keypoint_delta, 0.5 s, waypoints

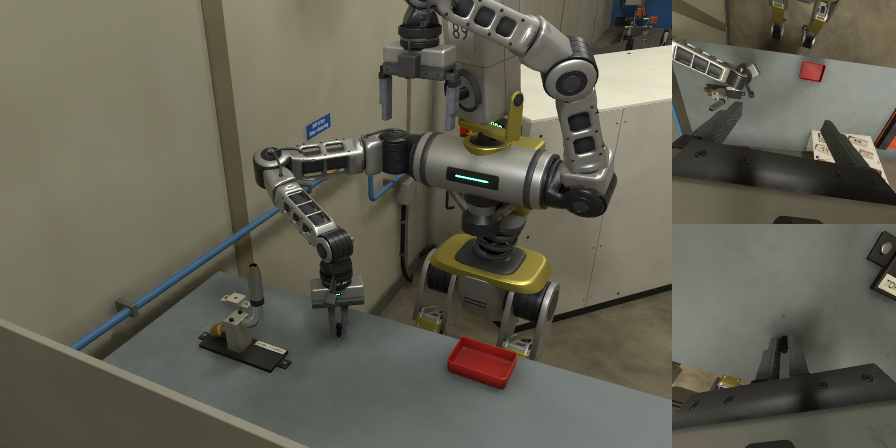R -25 797 1034, 0 100 0, -100 0 -10, 12. L 128 305 970, 0 100 0, 82 0 -57, 110. Base. Camera 821, -2 46 89, 100 4 0

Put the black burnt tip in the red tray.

R501478499487500500511500502 L500500500
